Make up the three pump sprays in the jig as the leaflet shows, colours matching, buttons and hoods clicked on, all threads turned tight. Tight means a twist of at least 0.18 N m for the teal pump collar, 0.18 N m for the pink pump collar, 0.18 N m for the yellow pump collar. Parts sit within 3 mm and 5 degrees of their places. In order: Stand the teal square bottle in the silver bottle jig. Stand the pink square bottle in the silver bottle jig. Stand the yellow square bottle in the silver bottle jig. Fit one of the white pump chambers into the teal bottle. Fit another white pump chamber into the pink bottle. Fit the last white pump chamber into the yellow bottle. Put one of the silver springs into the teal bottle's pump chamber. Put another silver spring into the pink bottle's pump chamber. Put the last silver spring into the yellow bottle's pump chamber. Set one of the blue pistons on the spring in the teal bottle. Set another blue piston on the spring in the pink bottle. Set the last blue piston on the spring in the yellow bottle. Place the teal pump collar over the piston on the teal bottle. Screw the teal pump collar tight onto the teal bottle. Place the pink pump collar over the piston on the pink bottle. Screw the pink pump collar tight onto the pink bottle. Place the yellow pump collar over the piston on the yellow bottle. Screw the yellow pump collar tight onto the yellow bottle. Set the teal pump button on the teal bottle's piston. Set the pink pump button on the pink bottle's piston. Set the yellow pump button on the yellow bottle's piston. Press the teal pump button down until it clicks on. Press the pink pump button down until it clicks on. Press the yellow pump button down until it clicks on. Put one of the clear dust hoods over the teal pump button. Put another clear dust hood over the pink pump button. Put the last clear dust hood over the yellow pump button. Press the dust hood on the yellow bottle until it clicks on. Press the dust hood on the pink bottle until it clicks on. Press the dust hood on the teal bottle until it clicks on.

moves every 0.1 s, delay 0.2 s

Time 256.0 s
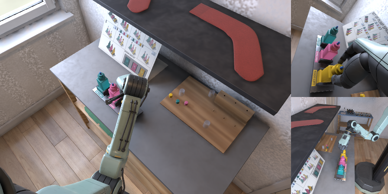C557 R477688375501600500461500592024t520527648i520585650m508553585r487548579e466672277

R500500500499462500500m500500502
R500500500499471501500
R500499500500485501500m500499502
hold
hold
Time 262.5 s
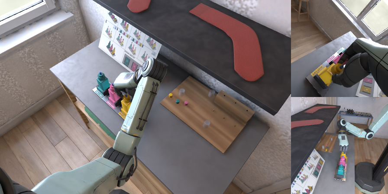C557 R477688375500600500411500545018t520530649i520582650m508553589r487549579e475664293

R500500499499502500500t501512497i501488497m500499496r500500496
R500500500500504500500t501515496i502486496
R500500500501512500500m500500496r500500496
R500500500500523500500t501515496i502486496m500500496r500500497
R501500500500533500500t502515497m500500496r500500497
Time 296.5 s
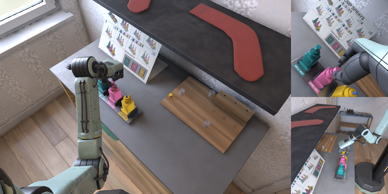C557 R460680392501600501547498588004t520539648i522570650m508554575r486552568e453668289

Rt502507498i501493498
Rt500502499i500498499
R500501500t500499500i500501500
hold
Rt500499500i500501500
Ri500501500
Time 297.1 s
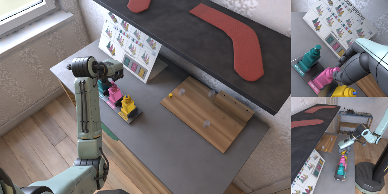C557 R460680392501600501547498588007t520537648i522571650m508554575r486552568e453668289

R500500500t500497500i500503500
R500499500t500494500i499508500m500498503r500499503
R501497500m500499505r500499506
R504490499t500498500i499505500m500499509r500499506
R510485498m500500508r500499506
R525492499m500500504r500498505
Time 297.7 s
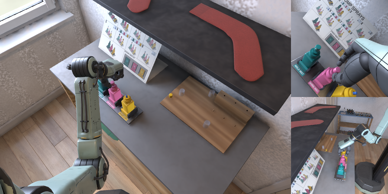C557 R461679392501600501546498589016t520531648i521580650m508553579r486551572e453668290

R539504500m500500503r500498504
R547514501m500500503r500499503
R550520503
R549524504m500500503
R548525504
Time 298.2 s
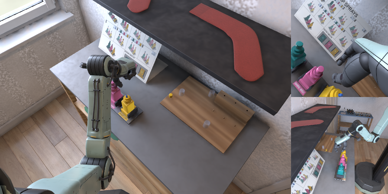C557 R479680392501600501546499589016t520532648i521581650m508552587r487548579e461668289

R547525504
R547525504
R548526505
R548526505
R548526505
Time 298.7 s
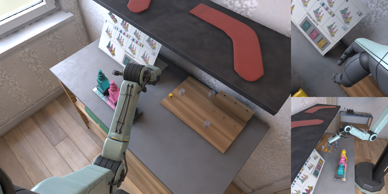C557 R505694394501600501546499589016t520532648i521581650m508552590r486548580e470667289

R546525504
R539522503
R530518503
R516510502
hold
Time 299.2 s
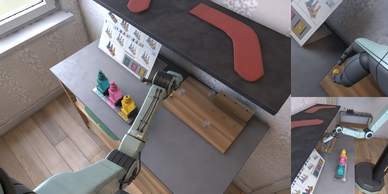C557 R529707396501600501546499589016t520532648i521581650m508552590r486548580e480664292

R500499500
hold
R499501500
R498508502
R496514502
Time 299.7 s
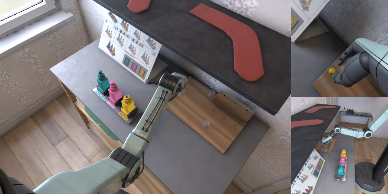C557 R532709396501600501547498588016t520532648i521581650m508552590r486548580e480663292

R497513502
R498510501
R499505500
hold
hold
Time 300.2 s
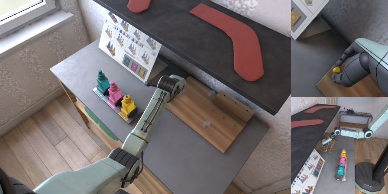C557 R531715397501600501546498589016t520532648i521581650m508552590r486548580e479664292

hold
Rt500501500i500497499
Rt499504500i500494499
R501500500i500495500
Rt500504500
Rt500503500i500496500
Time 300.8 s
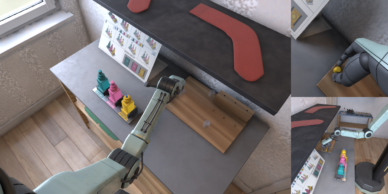C557 R531715397501600501547498589011t520534648i521577650m508552590r486548580e479664292

Rt500503500i500495500
Rt500504500i500495500
Rt500504500i501495500
Rt500502499i500497499m500500499
Rt501506498i501494497m500500497r500500497
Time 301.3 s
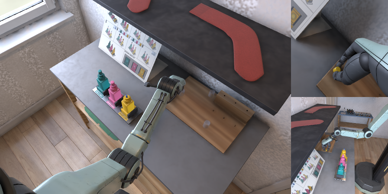C557 R531715397501600501547498588005t519538649i521572651m508552590r486548580e479664292

R499498499t501510497i502491496m500499496r500500496
R493486497m500500496
R486473495499500498500i501492498m500500496r500500497
R474467491498500496500m500500496r500500497
R464467487497500494500m500500496r500500497
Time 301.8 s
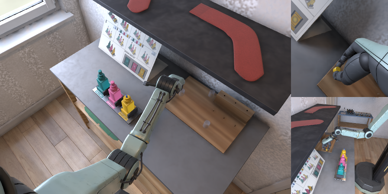C557 R529711396502600501547498588003t520539648i522570649m508552585r487549576e479664291

R459469485496500493500m500500496r500501497
R458470485496500493500m500500496r500501497
R458471484496500494500
R457472484495500494500m500501497r500501497
R457472484495500494500
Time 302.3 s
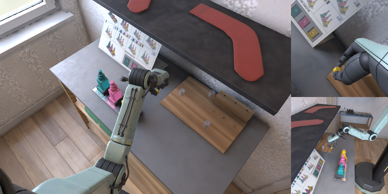C557 R507692388515599496546497589003t520539648i521571650m508552578r486550571e466669285

R456472484495500494500
R455474484495500494500m500501499r500501499
R456477484496500494500
R462483486497500495500
R469490488497500497500
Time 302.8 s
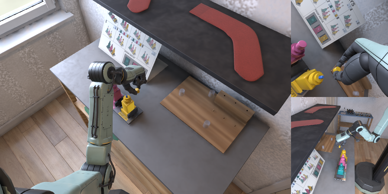C557 R486678380526596490546497589004t520539648i521571650m508554576r486551568e458670285

R482496493
hold
hold
hold
R500505502499500500500
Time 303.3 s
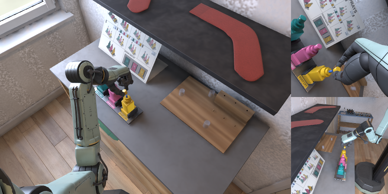C557 R475674375530595487546498589004t520539648i521571650m508554576r486551568e453670285

R499511502499500499500
R499510501
R500506500
R502502500500500501500
R503502499501500503500
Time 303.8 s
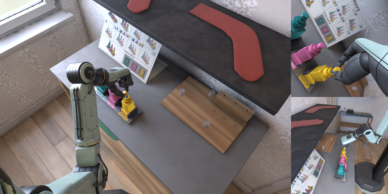C557 R475678376530594486546498589004t520539648i521571650m508554576r486551568e453670284

R504501498504500507500
R505501497507500512500
R506501496508500515500
R505501497508500515500
R503503498506500512500
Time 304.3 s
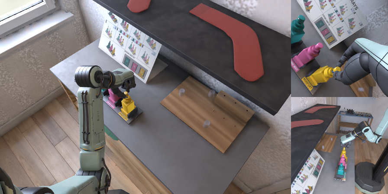C557 R477679375517598493546499589004t520539648i521571650m508554576r486551568e455671281

R502504499504500508500
hold
hold
hold
R500501500t501504499i501496499
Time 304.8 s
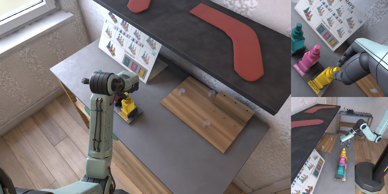C557 R477680375502600501547499589004t520539648i521571650m508554576r486551568e458673276

Rt501500500i500499500
Rt500499500i500501500
hold
R500500500t500499500i500501500
Rt500499500i500501500
R500499500t500495500i499506500m500500501r500500501
R500497500t500494500i499507500m500501504r500498505
R497489502500501500500t500496500i499506500m500498508r500499506
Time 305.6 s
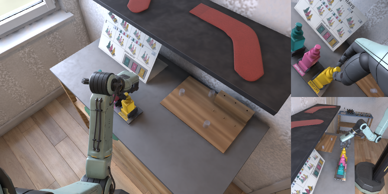C557 R477680375502600501547499589008t520537648i521573650m508554576r486551568e458673276

R493483505501503499500t500499500m500499505r500499507
R486484511504506496500m500497506r500499506
R479489517507510494500m500498505r500499505
R472494522508513493500r500499503
R468497525508514492500m500501502
